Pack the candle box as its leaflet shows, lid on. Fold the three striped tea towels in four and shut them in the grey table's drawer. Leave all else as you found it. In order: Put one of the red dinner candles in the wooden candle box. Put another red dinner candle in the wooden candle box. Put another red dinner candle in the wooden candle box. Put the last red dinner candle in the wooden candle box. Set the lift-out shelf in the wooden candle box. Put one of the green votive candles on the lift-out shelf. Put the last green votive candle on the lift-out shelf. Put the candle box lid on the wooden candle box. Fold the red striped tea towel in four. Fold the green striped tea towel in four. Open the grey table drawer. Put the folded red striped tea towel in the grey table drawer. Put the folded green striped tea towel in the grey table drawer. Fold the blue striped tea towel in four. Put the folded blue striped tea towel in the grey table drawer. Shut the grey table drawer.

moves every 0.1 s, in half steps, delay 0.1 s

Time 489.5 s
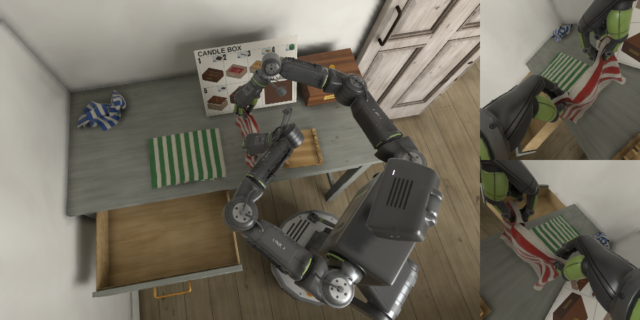C567 R494764404499600491413495451000t517544622i524559625m506559624r490543556l478542551e586732407 L502764368496600508599505486000t518457621i524442625m505444624r490458556l478458551e491715294

hold
hold
hold
L500498496
hold
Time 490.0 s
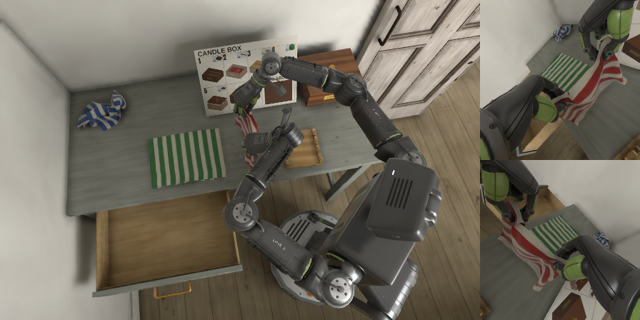C567 R494764404499600491413495451000t517544622i524559625m506559624r490543556l478542551e586732407 L502764368496600508599505486000t518457621i524442625m505444624r490458556l478458551e491714293

R500498496
hold
hold
hold
hold
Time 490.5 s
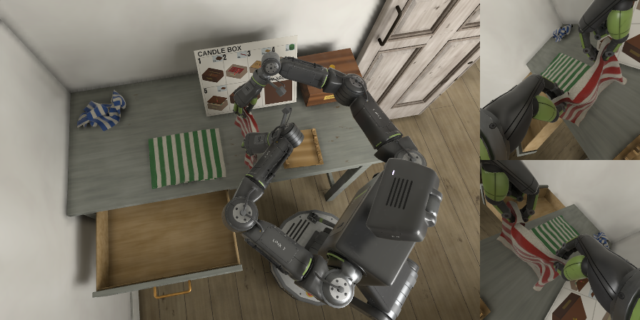C567 R494764404499600491413495451000t517544622i524559625m506559624r490543556l478542551e586732407 L502764367496600508599505486000t518457621i524442625m505444624r490458556l478458551e491714293

hold
hold
hold
hold
hold
hold
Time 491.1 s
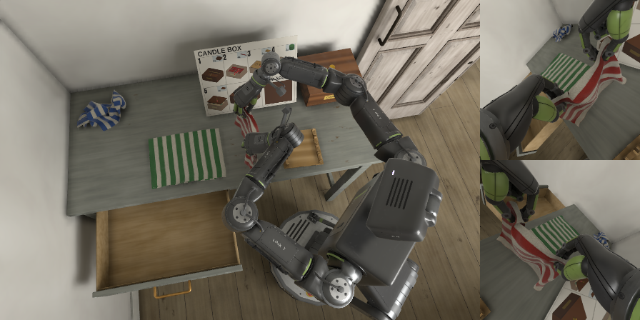C567 R494764404499600491413495451000t517544622i524559625m506559624r490543556l478542551e586732407 L502764367496600508599505486000t518457621i524442625m505444624r490458556l478458551e491714293

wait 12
B505501505
B514504514
B523507525
B531509534
B539511541
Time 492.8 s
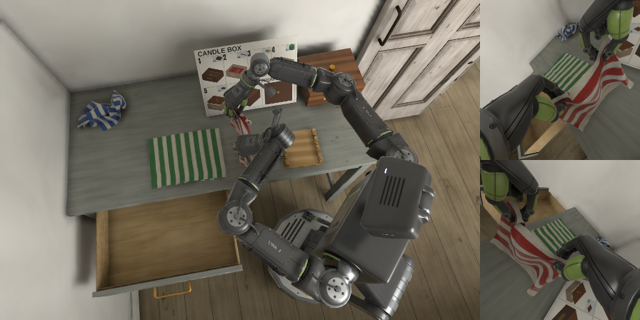C567 R478764400499600491417495445000t517544622i524559625m506559624r490543556l478542551e568732409 L488764364495600507600505493000t518457621i524442625m505444624r490458556l478458551e482715289

B545513547
B548515551
L503496497 B550516553
B550516554
B548515552
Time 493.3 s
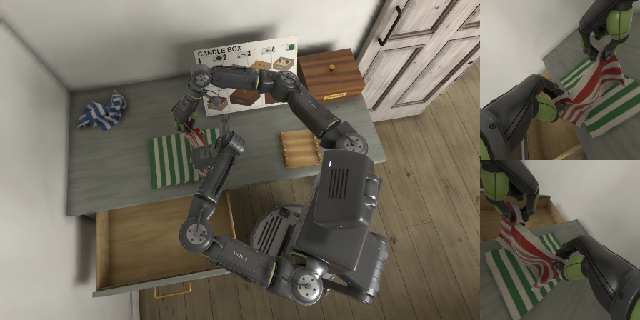C567 R430764383502600491429495430000t517544622i524559625m506559624r490543556l478542551e518732410 L447764350494600506599505512000t518457621i524442625m505444624r490458556l478458551e456714275

B545514548
B540512543
B533510535
B525507526
B516505517
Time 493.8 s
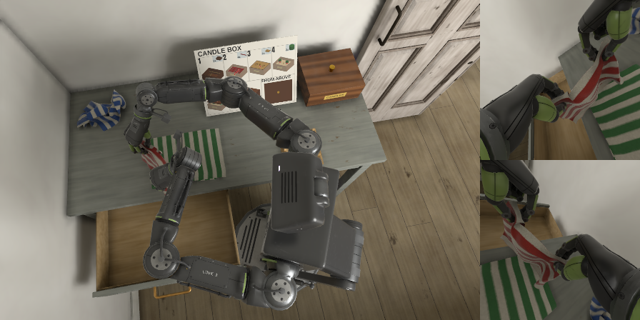C567 R397764364503600492441495420000t517544622i524559625m506559624r490543556l478542551e481732405 L419764333494600506596505527000t517457621i524442625m505444624r490458556l478458551e440714261

B507502508
hold
hold
hold
hold
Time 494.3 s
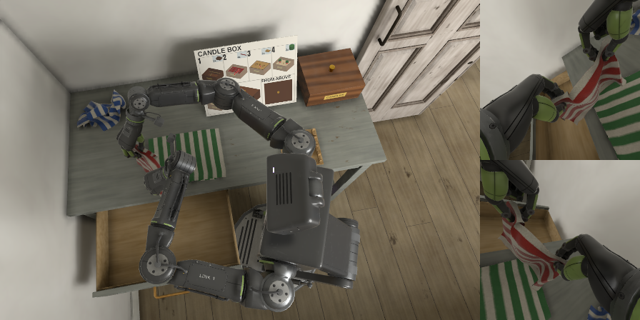C567 R396764362503600492442495419000t518544622i524559625m506559624r490543556l478542551e477732403 L418764332493600505596505528000t517457621i524442625m505444624r490458556l478458551e438714260

hold
hold
hold
hold
hold
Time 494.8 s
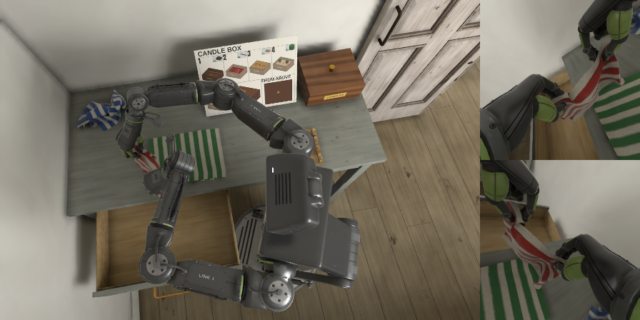C567 R395764362503600492442495419000t517544622i524559625m506559624r490543556l478542551e477732403 L417764332493600505596505528000t517457621i524442625m505444624r490458556l478458551e438714260

hold
hold
hold
hold
hold
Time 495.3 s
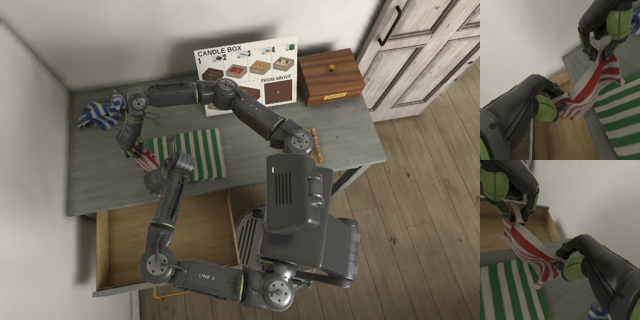C567 R395764362503600492442495419000t517544622i524559625m506559624r490543556l478542551e477732403 L417764332493600505596505528000t517457621i524442625m505444624r490458556l478458551e438714260

hold
hold
hold
hold
hold
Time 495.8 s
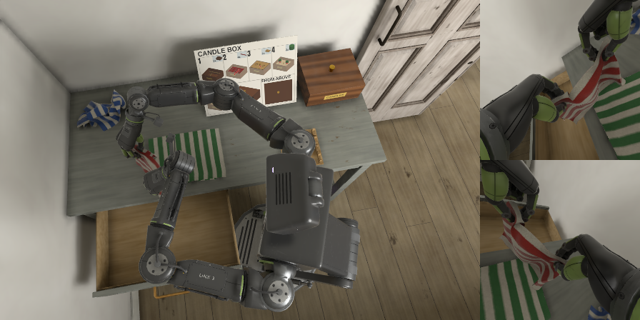C567 R395764362503600492442495419000t517544622i524559625m506559624r490543556l478542551e477732403 L417764332493600505596505528000t517457621i524442625m505444624r490458556l478458551e438714260

hold
hold
hold
hold
hold
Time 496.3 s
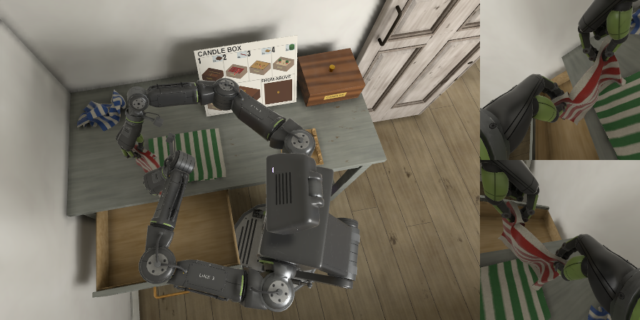C567 R395764362503600492442495419000t517544622i524559625m506559624r490543556l478542551e477732403 L417764332493600505596505528000t517457621i524442625m505444624r490458556l478458551e438714260

hold
hold
hold
hold
hold
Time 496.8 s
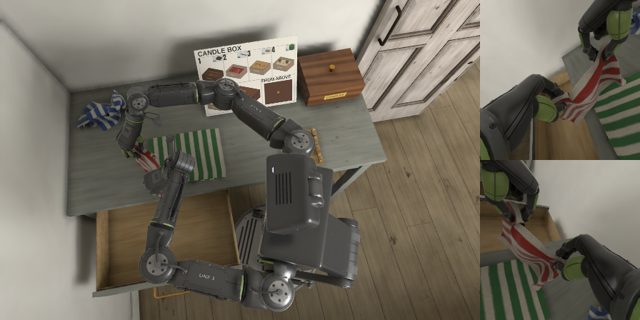C567 R395764362503600492442495419000t517544622i524559625m506559624r490543556l478542551e477732403 L417764332493600505596505528000t517457621i524442625m505444624r490458556l478458551e438714260

B500500502
B500500512
B500500529
B500500545
B500500555
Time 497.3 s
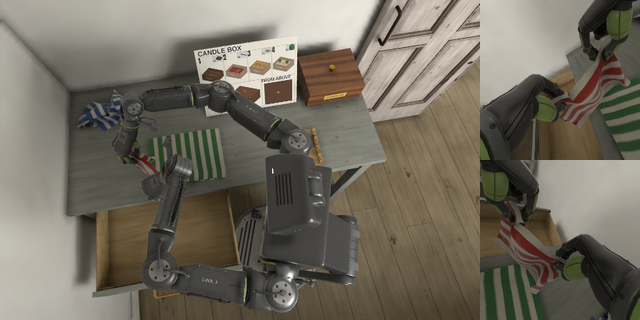C567 R390764351503600492448495414000t518544622i524559625m506559624r490543556l478542551e469732398 L415764322493600505593505536000t517457621i524442625m505444624r490458556l478458551e441714252

B500500557
B500500552
B500500540
B500500523
hold
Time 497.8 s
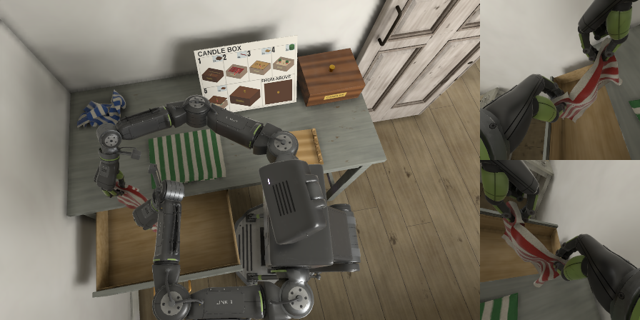C567 R383764325505600493464495407000t518544622i524559625m506559624r490543556l478542551e453732385 L412764301492600504586505551000t517457621i524442625m505444624r490458556l478458551e450714237

hold
hold
hold
hold
hold
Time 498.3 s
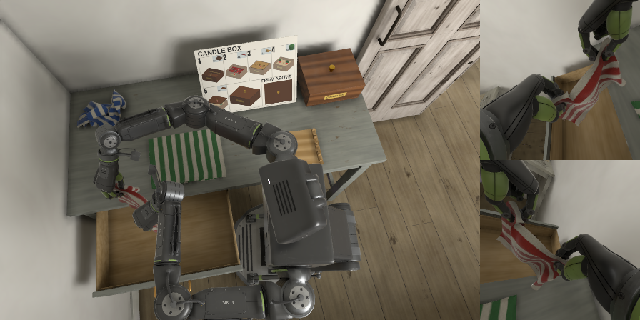C567 R383764325505600493464495407000t518544622i524559625m506559624r490543556l478542551e453732385 L412764301492600503586505551000t517457621i524442625m505444624r490458556l478458551e450714237

hold
hold
hold
hold
hold
